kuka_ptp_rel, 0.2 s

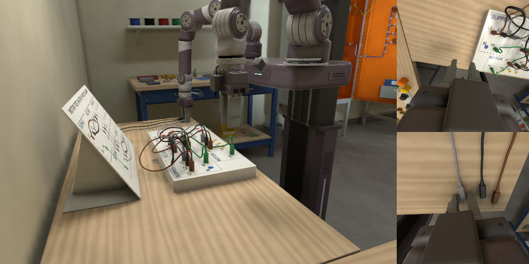R joints 52 51 39 86 0 5 -61, 268 -456 833, 0 0 -100, 15 -99 0, 24. L joints 20 38 -8 132 -1 18 -19, 364 301 1032, -1 0 -100, 2 -100 0, 30. Torso joints 835. Base. Camera 635 876 1210, -29 -90 -31, -95 32 -3

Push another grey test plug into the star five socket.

R: PTP_REL {A1 -0.07, A2 0.03, A3 -0.04, A4 -0.02, A5 -0.35, A6 0.13, A7 0.41}
R: GRIP(0.0)
